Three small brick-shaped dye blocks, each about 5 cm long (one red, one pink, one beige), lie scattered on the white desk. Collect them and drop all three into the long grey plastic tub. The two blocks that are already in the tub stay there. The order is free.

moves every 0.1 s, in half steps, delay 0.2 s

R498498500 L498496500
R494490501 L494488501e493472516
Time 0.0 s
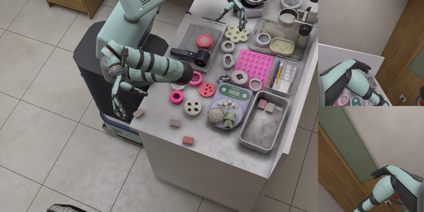C562 R450760388575523438436500423081t513490603i518589604m503590605e485798442 L535793493451537421414498551081t513510603i518411604m503411605e533826596

R490476502500500498500e495488503 L492474502500500498500e481430537
R490466502e491484508 L493464504e475414538
R496472501e495494507 L496472503e477430527
R504490497500500502500 L502492500500500502500e487460515
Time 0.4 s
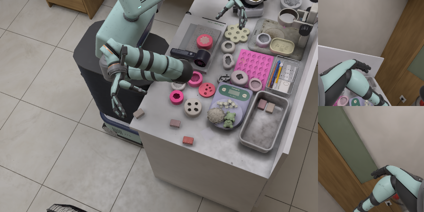C562 R449756389575523438436500423081t513490603i518589604m503590605e484795442 L535790494452537421414499552081t513510603i518411604m503411605e531818601

L505502497e496488503
R505502497 L505502497
hold
hold
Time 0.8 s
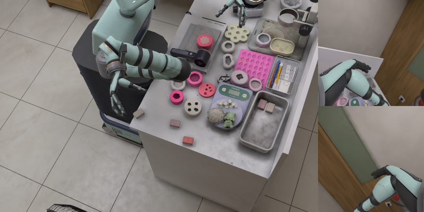C562 R450754388575524438436500423081t513490603i518589604m503590605e484794443 L535788493451537421414498552081t513510603i518411604m503411605e528808605

hold
R491496498500502500500
R492498489498506500500
R488500480496514499500
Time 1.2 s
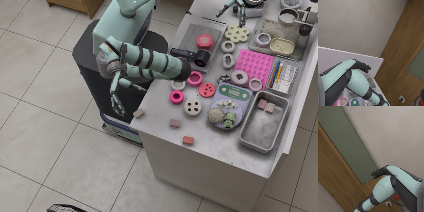C562 R450754388575523438436500423081t513490603i518589604m503590605e484794443 L535788494451537421414498552081t513510603i518411604m503411605e528808605

R478500472492520500500
R468500466486528501500e492556459
R461496461482534502500e488570451
R455490460475540505500e473582438
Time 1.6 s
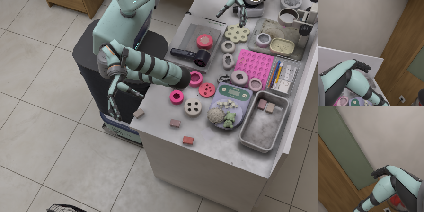C562 R446755383567521428427496431081t513490603i518589604m503590605e483799437 L535788494451537421414498552081t513510603i518411604m503411605e528808605

R448484466467546511500e461594430
R446476476458548517500e446604427
R453464489450548525500e428608427
R467452507441546532500e408608429
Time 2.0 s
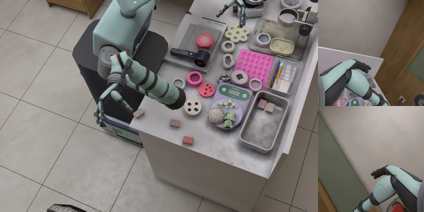C562 R437753375544509410412482455081t513490603i518589604m503590605e477815425 L535788494451537421414498552081t513510603i518411604m503411605e528808605

R487446525435544542500e390604433
R517444545429538553500e373596438
R556452562424528567500e356582446
R593472575422518577500
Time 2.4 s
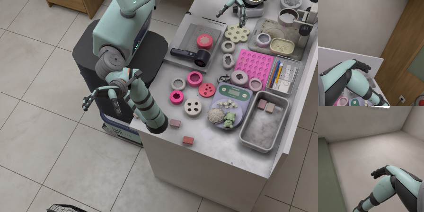C562 R430740378510470405416446508081t513490603i518589604m503590605e458836409 L535788493451537421414498552081t513510603i518411604m503411605e528808605

R629504582424510587500
R654544583428500596500
R665594579434490605500
R662642573443482612500
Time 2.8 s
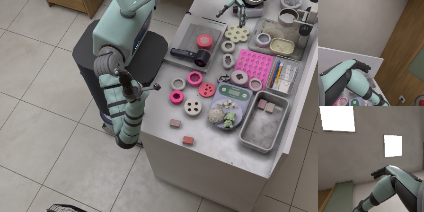C562 R454737395530434431461426555081t513490603i518589604m503590605e426850399 L535788493451537421414498552081t513510603i518411604m503411605e528808605

R640686565452478616500
R606720558462474616500
R565738550473470616500e400428500
R521740543480470612500e421424502
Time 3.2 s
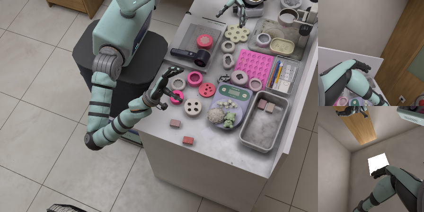C562 R489773410585463462511442581081t513490603i518589604m503590605e394846397 L535788493451537421414498552081t513510603i518411604m503411605e528808605

R481728537487474607500e441422502
R450704533494474601500e461424500
R428676529498476592500e477430499
R415644525500480580500e487434498
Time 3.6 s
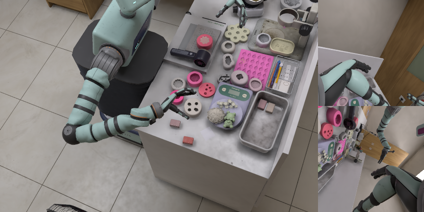C562 R491827420592535482529470591081t513490603i518589604m503590605e375832399 L535788493451537421414498552081t513510603i518411604m503411605e528808605

R415612522500484569500e495444497
R426582517501488557500e501454494
R440556514503492542500
R457534511502494528500
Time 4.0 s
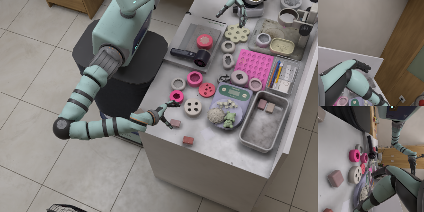C562 R473859425561579494528486595081t513490603i518589604m503590605e370820399 L535788493451537421414498552081t513510603i518411604m503411605e528808605

R478514504501496514500
R492500502
R498496502
hold
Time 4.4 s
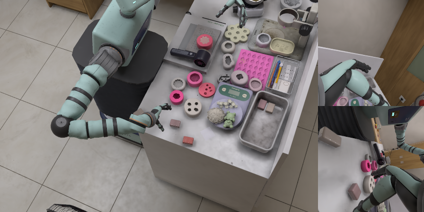C562 R465867427546589497526489596081t513490603i518589604m503590605e370815399 L535788493451537421414498552081t513510603i518411604m503411605e528808605

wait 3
R496494503
R496492503
hold
hold
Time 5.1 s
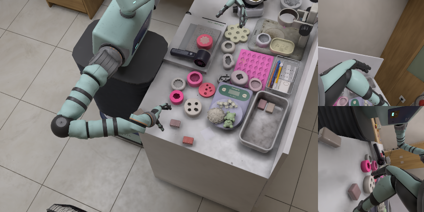C562 R465867427546589497526489596081t513490603i518589604m503590605e370815399 L535788493451537421414498552081t513510603i518411604m503411605e528808605

R505506503t500501500i500499500m500499500
R513516503t500506501i500494501m500493500
R520528506t500511501i500489501m500488500
R524538507t500514501i500487501m500488500
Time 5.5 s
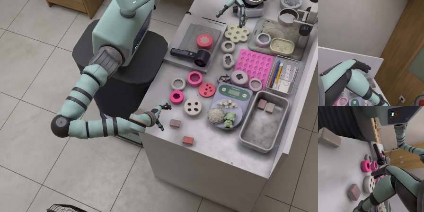C562 R465867428546589497526489596081t513490603i518589604m503590605e370815399 L535788493451537421414498552081t513510603i518411604m503411605e528808605

R524540505t500503500i500499500m500501500
R521538504t500507500i500496500m500499500
R515532503498498500500t500503500i500497500m500495500
R511526502t500508500i500490500m500488500
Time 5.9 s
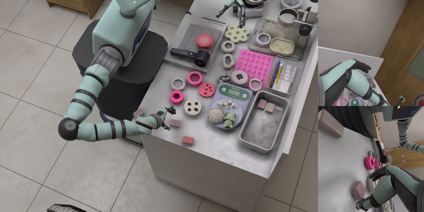C562 R471875428546589497526489596063t513502605i518577606m503578605e379814395 L535788493451537421414498552081t513510603i518411604m503411605e528808605

R507518503500500500500t500505500i500490500m500488500
R504510501t500504500i500496500m500495500
Rt500504500i500496500m500496500
R500498502t500504500
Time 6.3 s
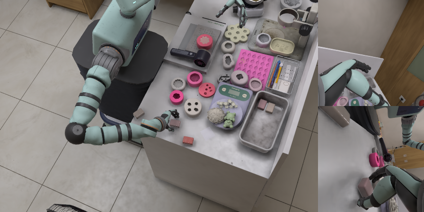C562 R474882429546589497526490596050t513508605i518570606m503570605e383820394 L535788493451537421414498552081t513510603i518411604m503411605e528808605

Rt500502500
Rt500507499i500494499m500496499
Rt500504500i500497500m500497500
Rt500508500i500493500m500492500
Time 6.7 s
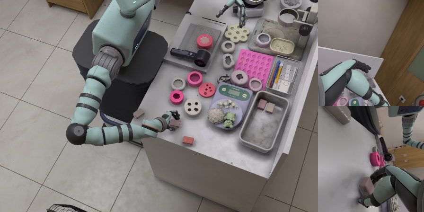C562 R474883429546589497526490596043t513511605i518566606m504567605e383821394 L535788493451537421414498552081t513510603i518411604m503411605e528808605

Rt500510500m500489500
Ri500494500m500495500
Rt500501500i500498500m500500499
Rt500507498i500494498m500498498
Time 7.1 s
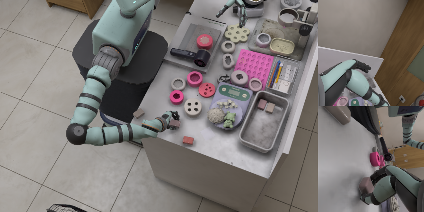C562 R474883429546589497526490596031t513517604i518561606m504561605e383821394 L535788493451537421414498552081t513510603i518411604m503411605e528808605

Rt501513496i500491497m500495498
Rt501517495i500489497m500494498
hold
Rm500494499
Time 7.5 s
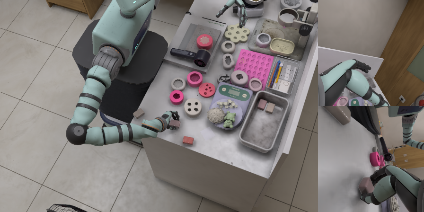C562 R474883429546589497526490596029t513518605i518559605m503560605e383821394 L535788493451537421414498552081t513510603i518411604m503411605e528808605

hold
hold
R498482500
R498464500
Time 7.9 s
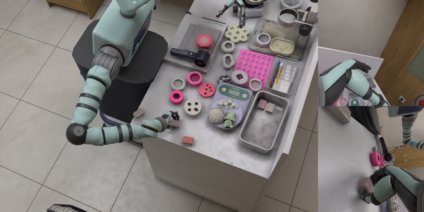C562 R474883429546589497526490596027t513519604i518558605m503560605e383821394 L535788493451537421414498552081t513510603i518411604m503411605e528808605

R502446500
R510430498500502500500
R527420494500506500500
R545420491500510498500
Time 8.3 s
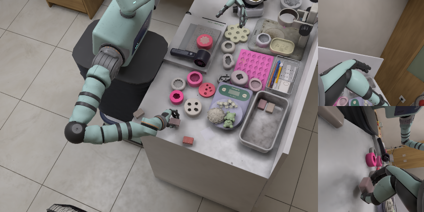C562 R475876428546589497526490596027t513519604i518558605m503559605e383815393 L535788493451537421414498552081t513510603i518411604m503411605e528808605

R565430487500512498500
R580446482500512498500
R590462480499514496500
R592476479499514496500
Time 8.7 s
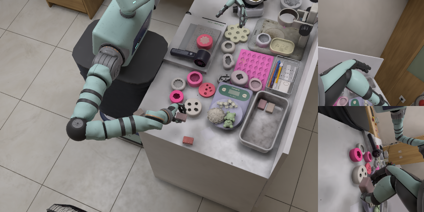C562 R482862426546589494531490595027t513519604i518558605m503559605e390808392 L535788493451537421414498552081t513510603i518411604m503411605e528808605

R594486481499514496500
R596492480499514496500
R596496480497514496500
R596498480497514496500
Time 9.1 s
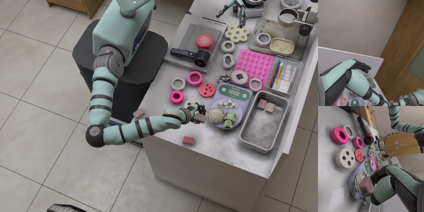C562 R505855421546588489541490590027t513519604i518558605m503559605e406818389 L535788493451537421414498552081t513510603i518411604m503411605e528808605

R596500480498514498500
R596502478497514496500
R596504478497514496500
R596506478497514496500
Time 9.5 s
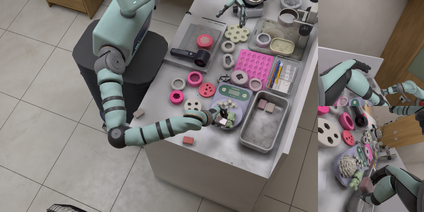C562 R527855415545588484550490586027t513519604i518558605m503559605e426825391 L535788493451537421414498552081t513510603i518411604m503411605e528808605

R594510481497514496500
R590512482497514496500
R578512484497510496500
R565512487497506496500
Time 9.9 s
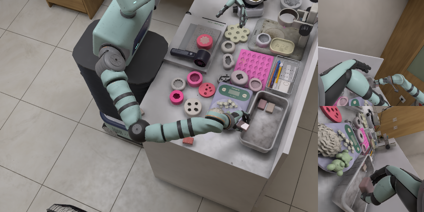C562 R546856410545587479557490581027t513519604i518558605m503559605e445827397 L535788493451537421414498552081t513510603i518411604m503411605e528808605

R545510489
R527508494
R512504498t502516497
R500502500500502500500
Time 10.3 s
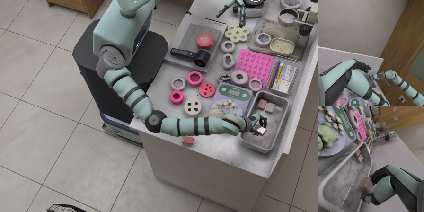C562 R564859406545586476562490578027t513519604i518558605m503559605e459827407 L535788493451537421414498552081t513510603i518411604m503411605e528808605

hold
hold
hold
hold
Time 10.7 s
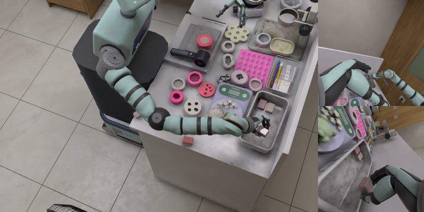C562 R566860406544586476563490577027t514519605i518558605m503559605e461827408 L535788493451537421414498552081t513510603i518411604m503411605e528808605

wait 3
R498508500
R498522500
R502538502
R504550499500498498500
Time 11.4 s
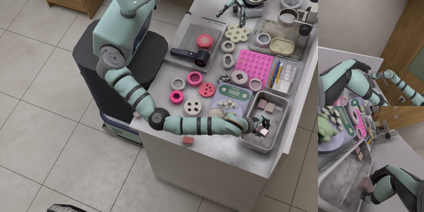C562 R566861405544586475563490577027t514519605i518558605m503559605e461827409 L535788493451537421414498552081t513510603i518411604m503411605e528808605

R504552499
R502550500
R502542500
R502534500t500512497i499492498m501496498
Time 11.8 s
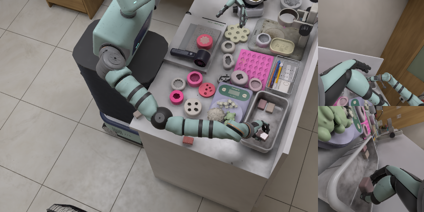C562 R567872405545586476562489578027t514519605i518558605m503559605e463832412 L535788493451537421414498552081t513510603i518411604m503411605e528808605

R500522500t500504499i500497499m500498499
R498512500t500499500i500501500m500501500
R496504503t500499500i500502500m500502500
Rt500499500i500502500m500502500
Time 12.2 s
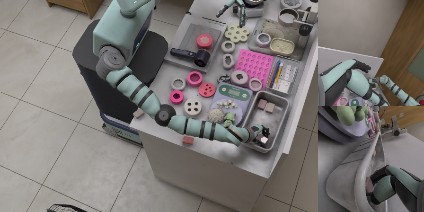C562 R568880405545586476562489578028t514519605i518558605m504559605e466835416 L535788493451537421414498552081t513510603i518411604m503411605e528808605

Rt500498500i500502500m500503500
Rt500494500i500505500m500505500
Ri500506500m500506500
Rt499496500m500504500
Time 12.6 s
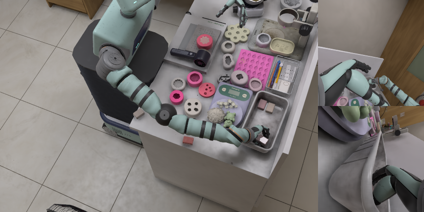C562 R569882405545586476562489578032t514517605i518561605m504561605e467835417 L535788493451537421414498552081t513510603i518411604m503411605e528808605

R494494501
hold
R495494503
hold
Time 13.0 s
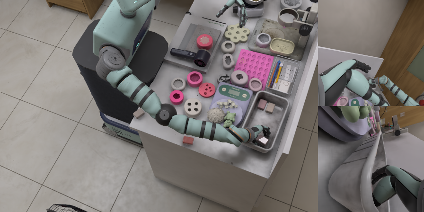C562 R569881404545586476562489578043t513511605i518567605m504567605e467835417 L535788493451537421414498552081t513510603i518411604m503411605e528808605

hold
hold
R493480504
R489460504
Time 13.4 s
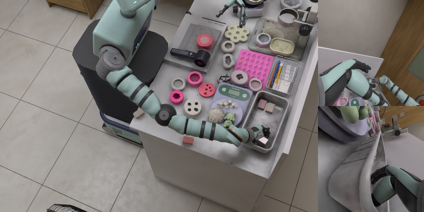C562 R568881404545586476562489578043t513511605i518567605m504567605e467835417 L535788493451537421414498552081t513510603i518411604m503411605e528808605

R482440504
R473426506t500498500i500503500m500502500
R452420506500498500500t500494500i500507500m500507500
R432424506500494502500m500506500
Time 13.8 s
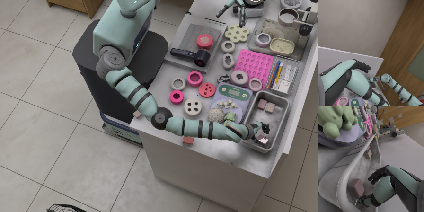C562 R566872405545586475562490578043t513511605i518567605m504567605e463833412 L535788493451537421414498552081t513510603i518411604m503411605e528808605

R413440504502488502500
R402454502502484502500
R396470499502484502500
R393482497503482504500
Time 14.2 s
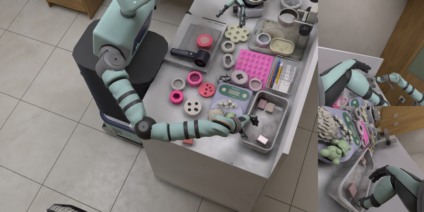C562 R550857406546586478558490581055t513506605i518573605m503573605e448828399 L535788493451537421414498552081t513510603i518411604m503411605e528808605

R393490497503482504500e415498474
R393496497502482502500
R391502498503482504500
R391506498503482504500
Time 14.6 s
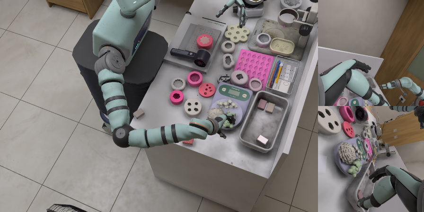C562 R530854406548586483549490587055t513505605i518574605m503573605e428825391 L535788493451537421414498552081t513510603i518411604m503411605e528808605

R393510497500482502500
R393514497501482504500
R396520499503482504500
R402526498502484502500
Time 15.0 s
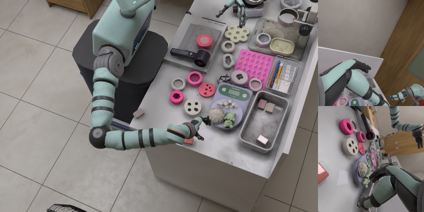C562 R504856406548587490536490593055t513505605i518574605m503573605e406820389 L535788493451537421414498552081t513510603i518411604m503411605e528808605

R414528499500488502500
R429528500500492502500
R447522501500494502500
R464514501
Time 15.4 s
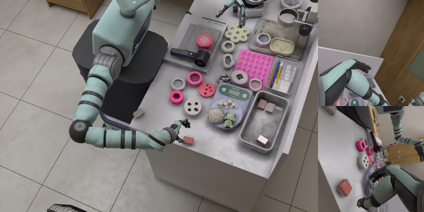C562 R484862406548588496526490596055t513505605i518574605m503573605e390811391 L535788493451537421414498552081t513510603i518411604m503411605e528808605

R482506500
hold
R496496501
hold
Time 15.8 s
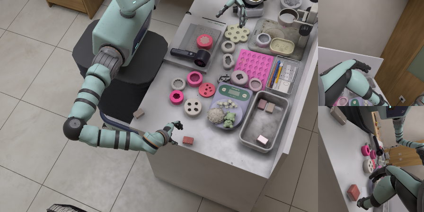C562 R478866406548588497524490596055t513505605i518574605m503573605e384809393 L535788493451537421414498552081t513510603i518411604m503411605e528808605

hold
hold
hold
R498498502
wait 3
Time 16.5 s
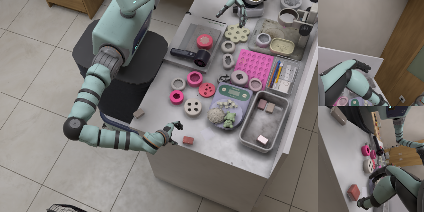C562 R478866406547588497524490596055t513505605i518574605m503573605e385809393 L535788493451537421414498552081t513510603i518411604m503411605e528808605

R505504503
R511516504
R519528504
R526536505502498500500
